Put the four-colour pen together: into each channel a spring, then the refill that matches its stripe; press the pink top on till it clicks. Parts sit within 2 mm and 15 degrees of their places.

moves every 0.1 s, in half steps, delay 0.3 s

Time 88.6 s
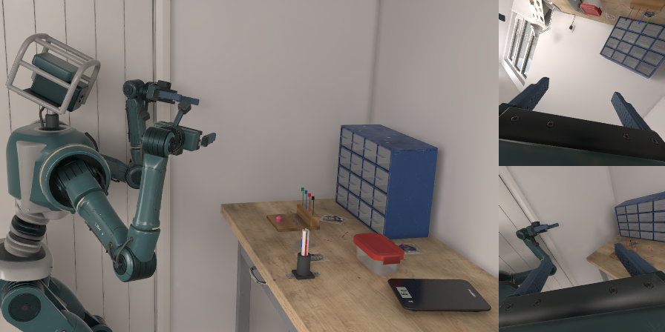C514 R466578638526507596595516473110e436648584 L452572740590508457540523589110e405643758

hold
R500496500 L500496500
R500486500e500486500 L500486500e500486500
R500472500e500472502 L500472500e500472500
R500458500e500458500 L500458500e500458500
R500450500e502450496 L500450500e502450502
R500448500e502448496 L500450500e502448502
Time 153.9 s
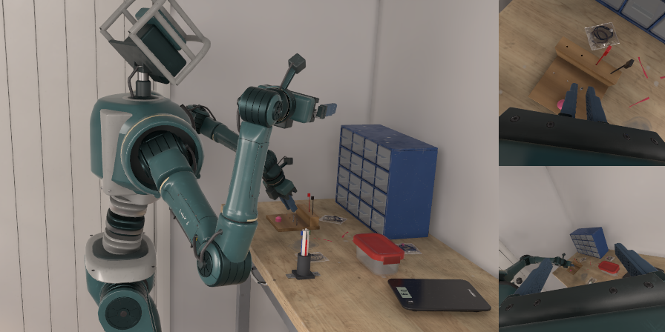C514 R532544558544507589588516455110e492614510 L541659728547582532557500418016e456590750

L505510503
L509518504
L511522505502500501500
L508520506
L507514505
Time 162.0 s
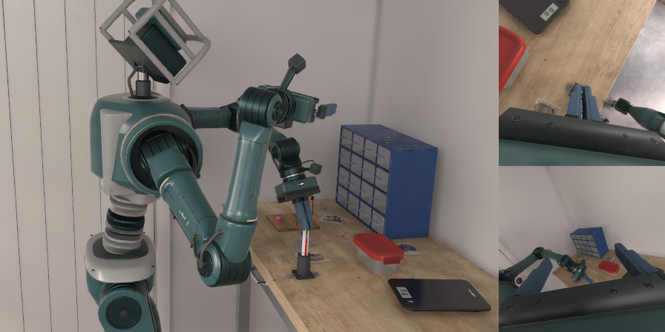C514 R532544558544507589588516455110e492614510 L543638626530588463415506448013e495581714

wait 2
L502484508502498501497
L502468521503494502500
L505470549504484505497
L506486572505476506500
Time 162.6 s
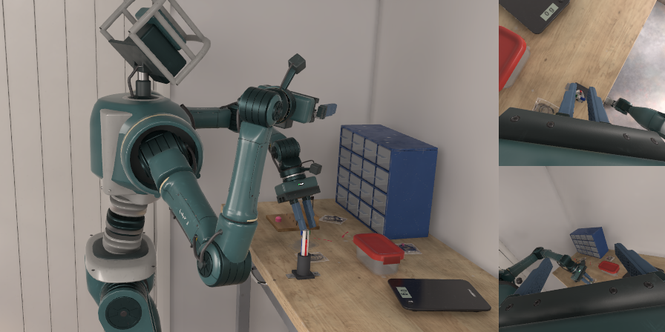C514 R532544558544507589588516455110e492614510 L543638626529588463415506448019e495580714

L509496593509468508500
L509500601509466511500e474478538
L509500603509464511500
L510500602508466510500
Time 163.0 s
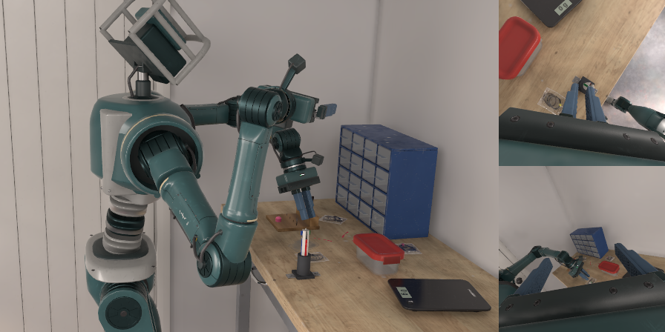C514 R532544558544507589588516455110e492614510 L545633638531590470422506438014e491576721

L509500601506466512500
L507500602506464512500
L509500601506464512500
L510500602505464513500
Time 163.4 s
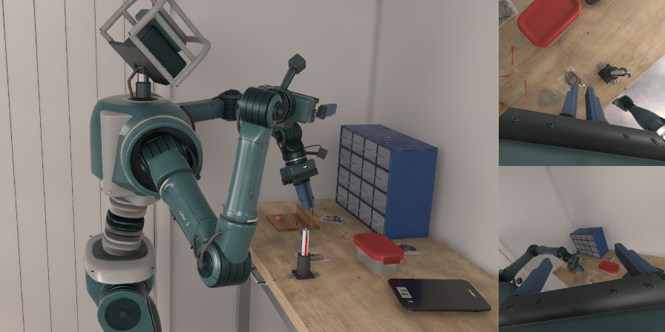C514 R532544558544507589588516455110e492614510 L547633659530594483440504420014e485573729

L510500602505466513500
L510500602505466513500
L509500601503466514500
L509500601501464513500e487492513
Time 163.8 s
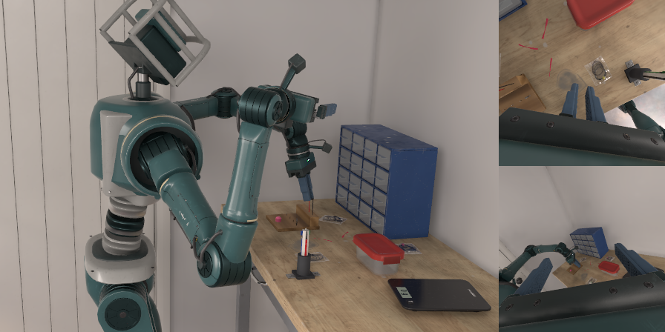C514 R532544558544507589588516455110e492614510 L549633680524597493462503407014e480573735

L509500601501464513500
L511500600501464513500
L510502599500466514500
L511504597498466513500
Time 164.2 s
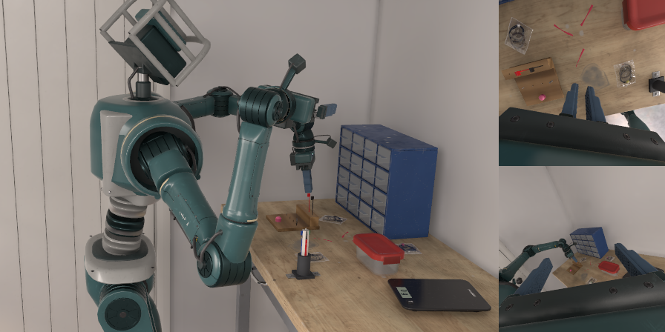C514 R532544558544507589588516455110e492614510 L551633701515599499486501401014e477572737

L509516593498466513500
L508530583499468512500
L505538557500478507500
L502538528501488503500
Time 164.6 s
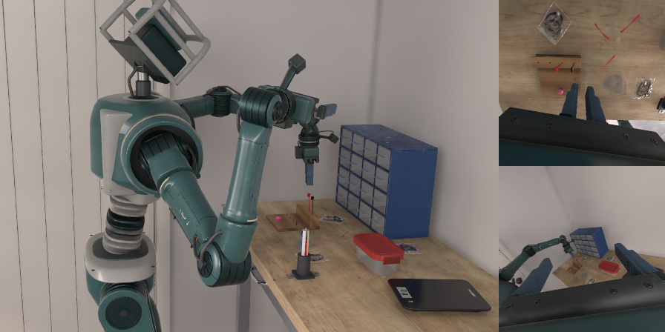C514 R532544558544507589588516455110e492614510 L553634722505600501512500401014e478574737

L502524508
hold
hold
hold
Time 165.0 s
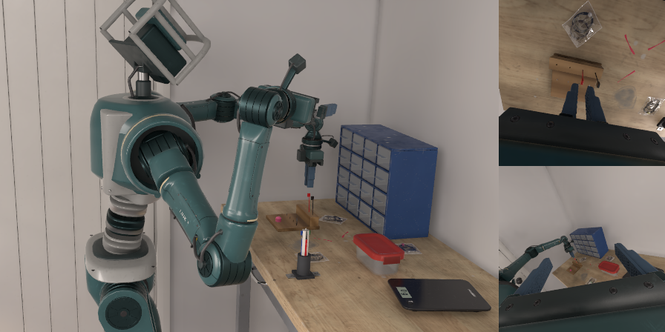C514 R532544558544507589588516455110e492614510 L554641732500600500526500403014e480578735

L497506498499500497500
L493512495499498494500
L493518495499498494500
L495518497
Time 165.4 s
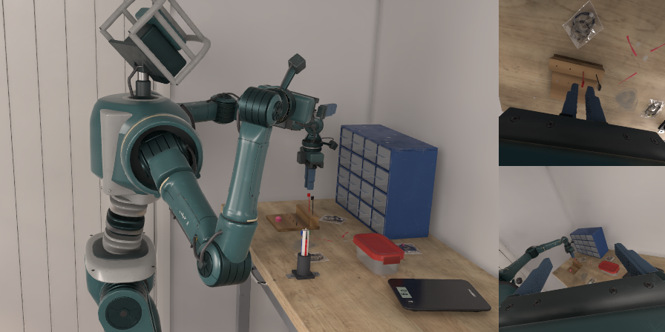C514 R532544558544507589588516455110e492614510 L554642732500600500525500403014e479578735

L498518499
L501518498
L501514498
hold
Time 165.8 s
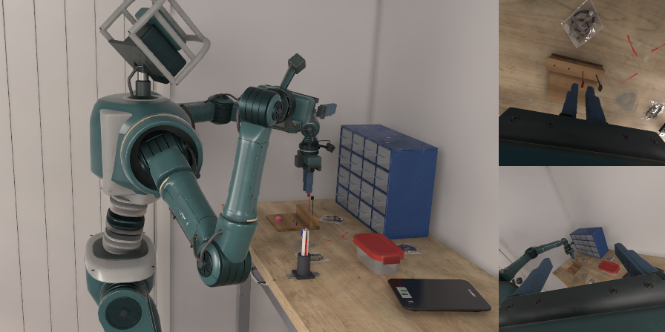C514 R532544558544507589588516455110e492614510 L553645732503600500526499404014e477579737

hold
L500500500501500498486
hold
hold
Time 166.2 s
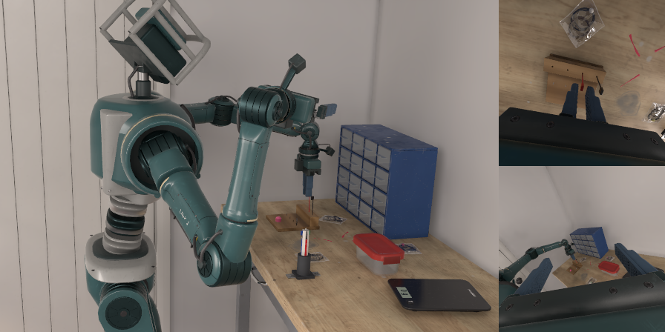C514 R532544558544507589588516455110e492614510 L553647731503600500526499404014e478580737

hold
hold
hold
L500476500
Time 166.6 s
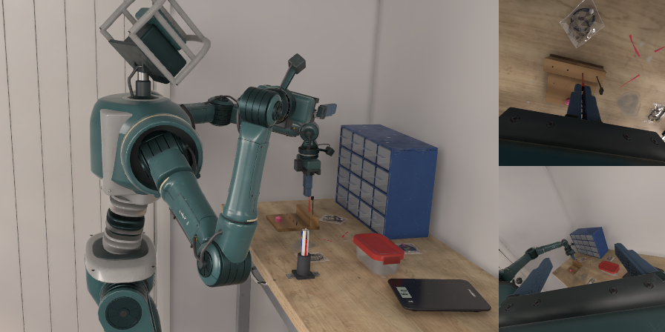C514 R532544558544507589588516455110e492614510 L553647731504600500526499404003e477580737

L498448499500498500500
L497418498500490500500
L495402497499480502500
L495392489499470502500
L495396479501464503500
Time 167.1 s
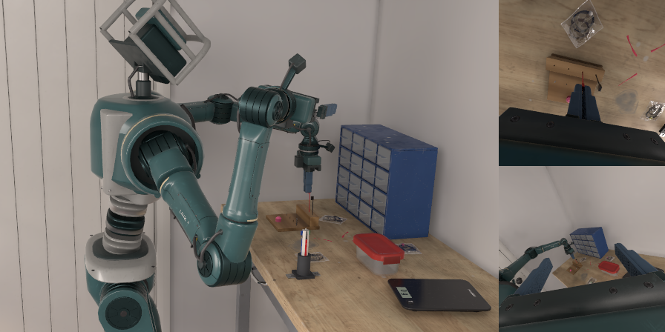C514 R532544558544507589588516455110e492614510 L553640731504600500527499404003e476576738

L496410453501460503500
L494430428499460502500e506458485
L491460407500462500500
L490484394500462500500
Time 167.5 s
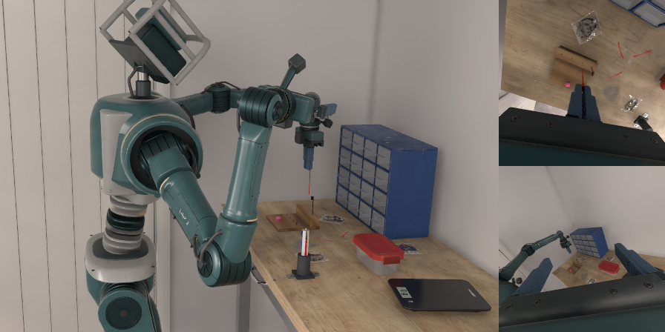C514 R532544558544507589588516455110e492614510 L552619728503600501548499412003e476567737

L492500388499462502500
L494500389499462502500
L493500391499460502500
L491500389499460502500
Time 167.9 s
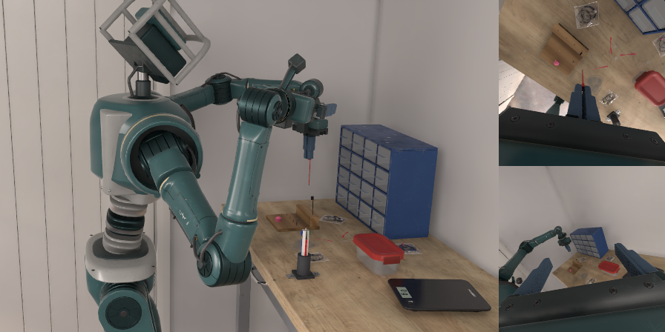C514 R531544558544507589588516455110e492614510 L550611708502600501570499429003e479562733

L493500391499462502500
L493500391500462500500
L493500391498462499500e528482449
L493500391498460499500e530484443
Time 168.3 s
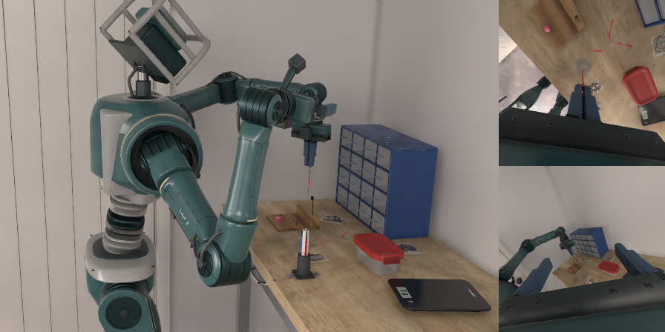C514 R532544558544507589588516455110e492614510 L548611685500600500587500451003e486560724

L493500393498460499500e530488438
L492502392497460501500
L492500392498462499500
L492500392498462499500
